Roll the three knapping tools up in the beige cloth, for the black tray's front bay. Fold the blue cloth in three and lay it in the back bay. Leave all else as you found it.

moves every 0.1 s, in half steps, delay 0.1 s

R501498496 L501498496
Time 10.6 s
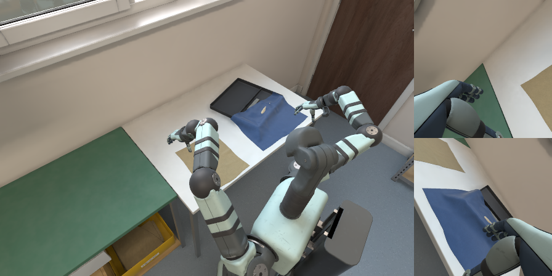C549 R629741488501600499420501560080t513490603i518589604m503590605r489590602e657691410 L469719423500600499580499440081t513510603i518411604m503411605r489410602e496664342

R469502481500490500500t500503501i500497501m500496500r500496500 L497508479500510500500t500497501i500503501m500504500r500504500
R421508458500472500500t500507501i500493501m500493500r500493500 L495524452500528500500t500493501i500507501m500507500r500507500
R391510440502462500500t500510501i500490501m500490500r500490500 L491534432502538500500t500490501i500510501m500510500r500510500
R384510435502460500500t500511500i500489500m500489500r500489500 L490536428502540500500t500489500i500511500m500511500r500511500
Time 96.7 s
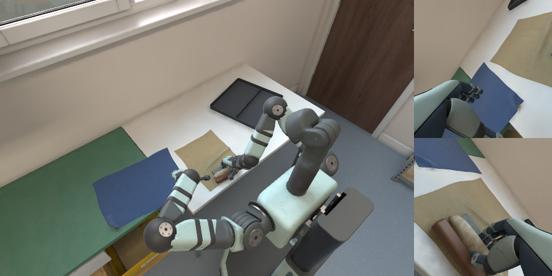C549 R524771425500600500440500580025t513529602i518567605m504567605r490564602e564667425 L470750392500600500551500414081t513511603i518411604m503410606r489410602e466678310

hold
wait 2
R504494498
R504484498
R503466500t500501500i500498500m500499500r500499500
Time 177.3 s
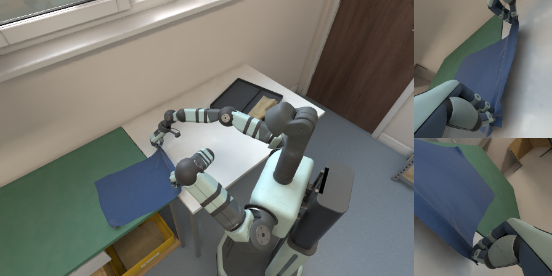C549 R433767459501600500410500457000t511532605i515542605m502539605r490538603e522702451 L463765403501600500600499490000t511469605i518461604m505459607r489462602e485669354

R490396485 L486398487
R492398486 L484400488
R495400491 L480402493498500501500
R502408495499502503500 L477406496499502503500e517472465
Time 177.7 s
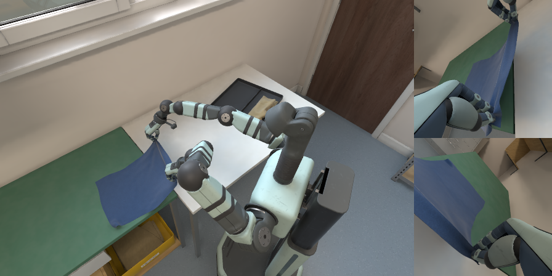C549 R430744457500600500410500457000t511532605i515542605m502539605r490538603e520699444 L459743401500600500600500490000t511469605i518461604m505459607r489462602e490658344

R508428498499506507500 L479426500501504506500
R514444501499510510500 L485446502503506510500
R516454500500512512500 L489452501505508513500
R516452500499514514500 L486450503505510513500
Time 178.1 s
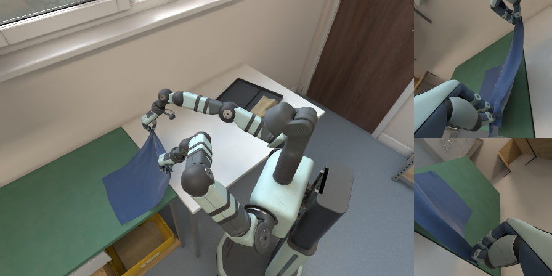C549 R430729457495600500408495462000t511532605i515542605m502539605r490538603e526685448 L454728401495600502599505487000t511469605i518461604m505459607r489462602e493654338

R522438502499518519500 L475438505507514517500
R528422505499520523500 L467424507510516522500
R532414505498522526500 L467418507511518524500
R533416507498524526500 L466416509511518524500
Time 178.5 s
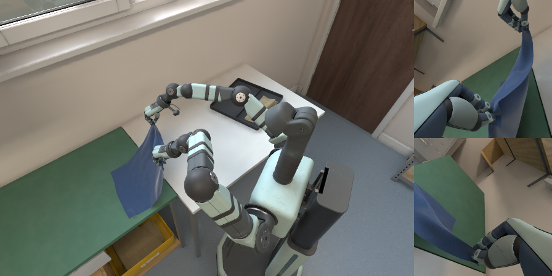C549 R434715459479598501405480476000t511532605i515542605m502539605r490538603e541669454 L448714403482598509595520476000t511469605i518462604m505459607r489462602e496650331

R532418508500524525500 L465416510511518524500
R530418509500524525500 L464418509511518524500e495500471
R531418506497522524500 L463418507511516524500e492504473
R531418506497522524500 L464418509509516525500
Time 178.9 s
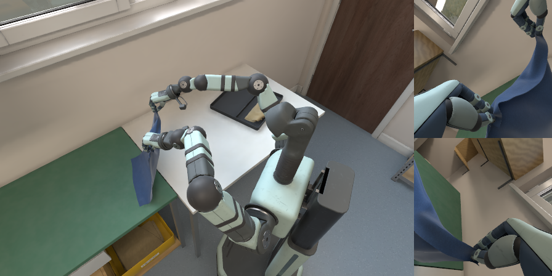C549 R440696461461592505408461493000t512532605i514542605m502539605r490538603e555659455 L439695406466592520586539466000t511469605i518462604m505459607r489462602e496650323

R532418508498524526500 L465418510509518525500
R531416506498524526500 L464418509511518524500
R531418506500524525500 L463418507511518524500
R531420506500524525500 L463418507511518524500
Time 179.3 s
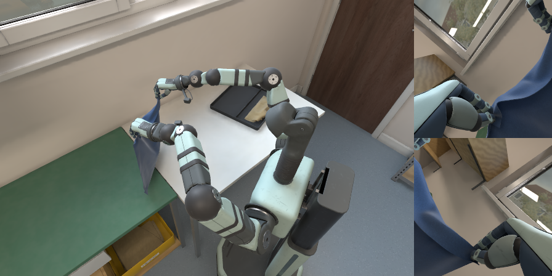C549 R446678463445583513418444510000t512532605i514542605m502539605r490538603e565653453 L430677409454583531572556459000t511469605i518462604m505459607r489462602e495650318

R530418504497522524500 L464418509511518524500
R528426505498520522500 L467428507509516520500
R517458502501512513500 L481458503505508513500
R506486499 L496486502503502505500
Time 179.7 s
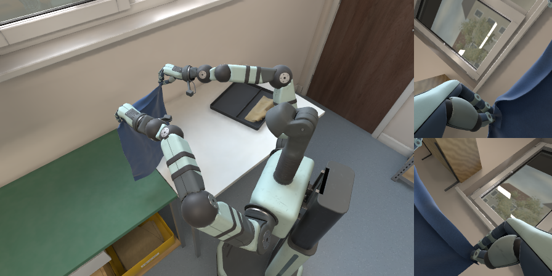C549 R451661464435573521431431522000t512532605i514542605m502539605r490538603e571649450 L422661411446573543557569455000t511469605i518462604m505459607r489462602e493652317

hold
hold
hold
hold
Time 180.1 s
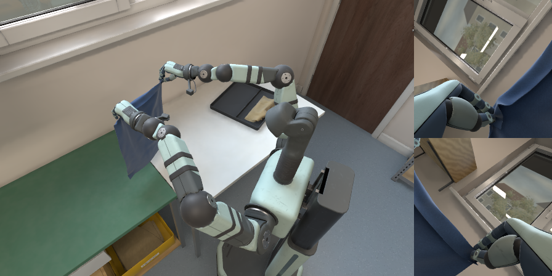C549 R451661465434572522432431523000t512531605i514542605m502539605r490538603e571649450 L422660411446572543556570455000t511469605i518462604m505459607r489462602e493652317

L504498495
L505498497
hold
hold
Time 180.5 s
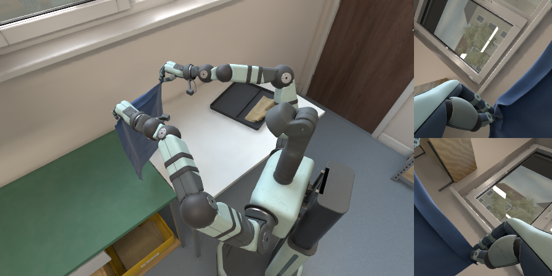C549 R451661464434572522432431523000t512531605i514542605m502539605r490538603e571649450 L422660411446572543556570455000t511469605i518462604m505459607r489462602e494652316

hold
hold
B499496500
B497490499
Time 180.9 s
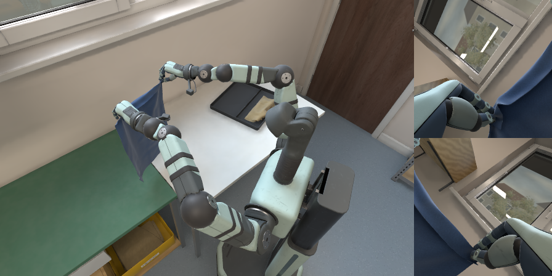C549 R451661464434572522431431523000t512531605i514542605m502539605r490538603e571649450 L422660411446572543556570455000t511469605i518462604m505459607r489462602e494652317

B495483498
B493477498
B491470497
B490464496
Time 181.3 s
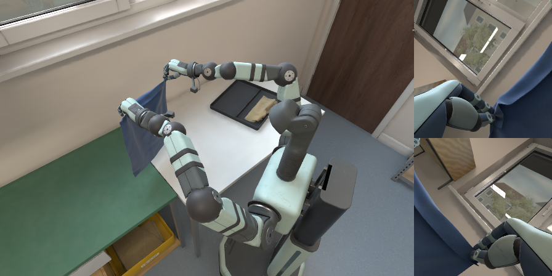C549 R458661471435572522432431523000t512531605i514542605m502539605r490538603e579649457 L428660418446572544556570455000t511469605i518462604m505459607r489462602e501652325

B488459496
B486454496
B485449495
R505498501 B484445495
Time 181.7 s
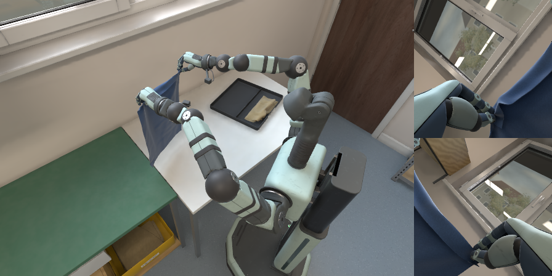C549 R473661486435572523432431524000t512531605i514542605m502539605r490538603e596649472 L443660433446572544555570454000t511469605i518462604m505459607r489462602e515652340

B483441495
B482438494
B481436493
B480434493
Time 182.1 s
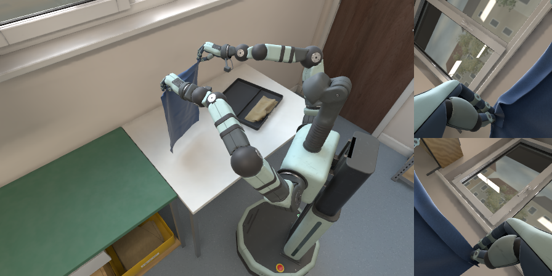C549 R495661508435572524432431525000t512531605i514542605m502539605r490538603e618649492 L464660456447572545555570453000t511469605i518462604m505459607r489462602e535652362

B480433494
B480432494
B480432493
B480433493
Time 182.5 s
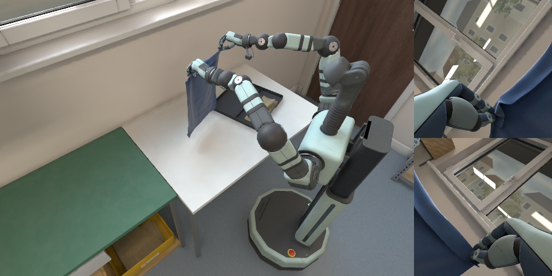C549 R521661532436572526433431526000t512531605i514542605m502539605r490538603e643649513 L489660480448572546554570452000t511469605i518462604m505459607r489462602e558652384

B481434494
B481436494
B482439494
B483442495
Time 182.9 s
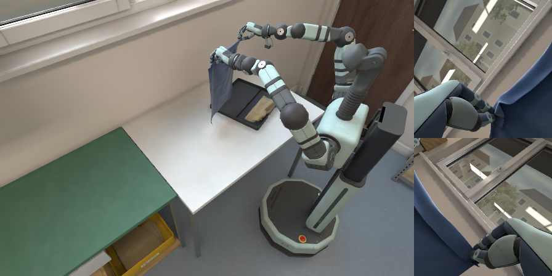C549 R546661554436572527433431528000t512531605i514542605m502539605r490538603e667649532 L513660503449572547553570451000t511469605i518462604m505459607r489462602e579652406

B484446495
R499498496500502500500 B485450495
B487455496
B488461496
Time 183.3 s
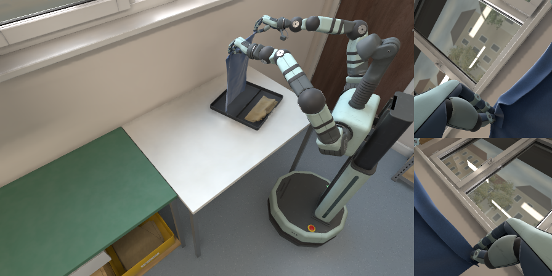C549 R566661572437572528434431530000t512531605i514542605m502539605r490538603e685649547 L533660521450572548552570450000t511469605i518462604m505459607r489462602e597652422

B490466496
B492472497
B494478499
B496485499
